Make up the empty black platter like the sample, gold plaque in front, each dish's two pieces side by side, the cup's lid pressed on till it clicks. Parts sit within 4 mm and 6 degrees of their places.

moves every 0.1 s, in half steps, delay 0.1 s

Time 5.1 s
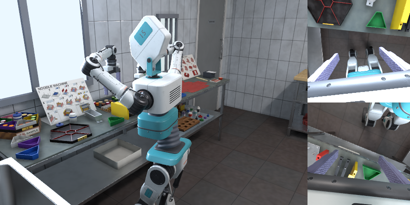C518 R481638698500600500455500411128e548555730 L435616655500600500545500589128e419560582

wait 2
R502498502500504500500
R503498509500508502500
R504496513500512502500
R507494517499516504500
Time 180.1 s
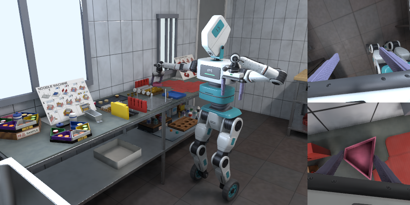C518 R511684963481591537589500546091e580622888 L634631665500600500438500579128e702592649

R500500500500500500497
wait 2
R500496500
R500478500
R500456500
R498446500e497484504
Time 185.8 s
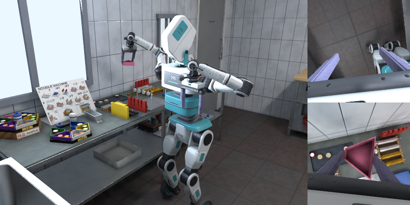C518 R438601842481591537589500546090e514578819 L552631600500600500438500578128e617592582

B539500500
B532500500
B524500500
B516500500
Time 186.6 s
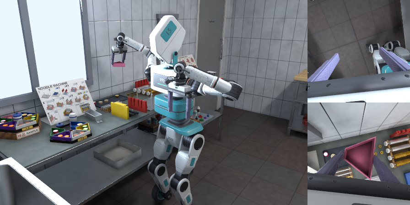C518 R422601829480591537589500546090e498578807 L536631587500600500438500578128e602592570

B537500506
B529500505
B514500503
R507498505
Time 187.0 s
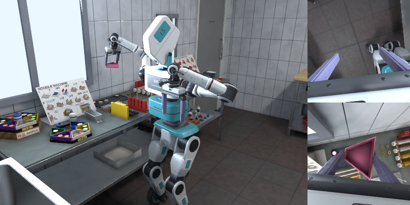C518 R407602818480591537588500548090e486578798 L526631578500600500436500577128e595592563

hold
hold
hold
hold
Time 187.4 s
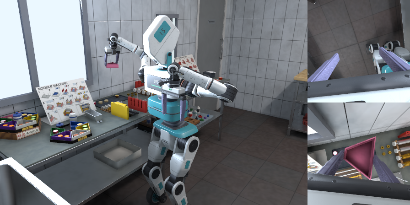C518 R408601819480591537588500548090e487578799 L527631578500600500436500577128e595592564

hold
R491508480500492500500
R481516456500484500500
R470526432500476500500
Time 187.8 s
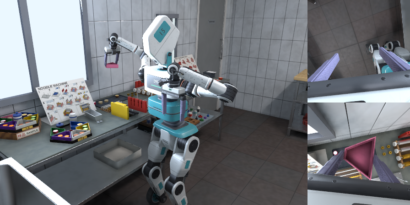C518 R407603816478591536586500551090e486579799 L527631578500600500436500577128e595592564

R461534415500470500500
R456540406500466500500
R457540404500466500500e480498499
R457538404500466500500e476494496
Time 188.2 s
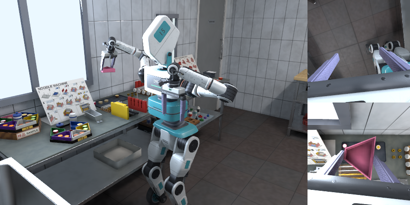C518 R399611797470590531572500570090e482581800 L527631578500600500436500577128e595592564

R459538404498464500500
R459538404498464500500
R459538404500466500500
R459538404500466500500
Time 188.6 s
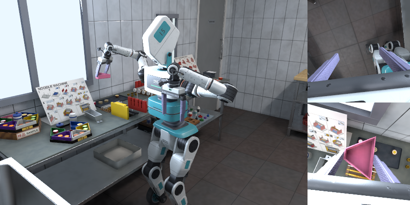C518 R390619776464591522551500586090e473582799 L527631578500600500436500577128e595593563

R457538404498466500500
R459540402498464500500
R459540402500464500500
R459538404500466502500e430530481
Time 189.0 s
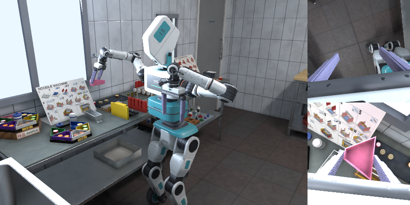C518 R381628754460591511527500596090e459586796 L527631578500600500436500577128e595593563

R461538405500466502500e430540479
R461538403498466500500
R461538403498466500500
R459538404500464502500
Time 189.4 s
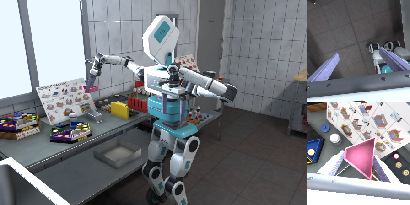C518 R372637733458591500501500600090e442596789 L527631578500600500436500577128e595593564

R461538405500464502500
R461538403500466500500
R461538403500466500500
R461538403500466502500
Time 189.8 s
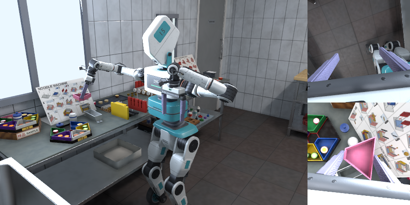C518 R363646711460591489474500597090e427611776 L527631578500600500436500577128e595593564

R462538405500466502500
R462536405498466502500
R462538405498466502500
R462540405500466502500
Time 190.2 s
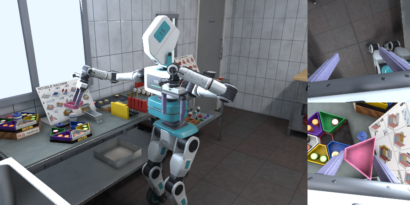C518 R355654690464591479450500587090e418621760 L527631578500600500436500577128e595592564

R462542405500466502500
R464546409500466502500
R467548418500470502500
R475546441500480502500
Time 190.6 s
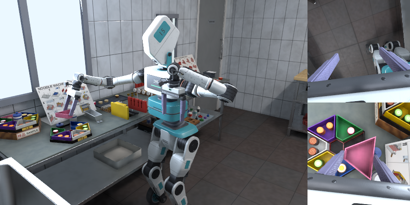C518 R348664670471591471429500571090e413627742 L527631578500600500436500577128e595592564

R485540465498488502500
R494522487498494502500
R498506498
hold
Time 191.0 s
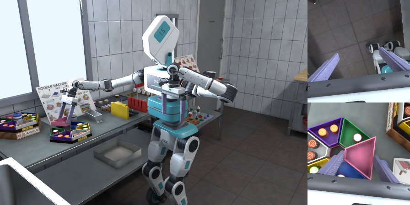C518 R345671663473591468424500564090e413628738 L527631578500600500436500577128e595592564

R500500502
hold
hold
R500518500
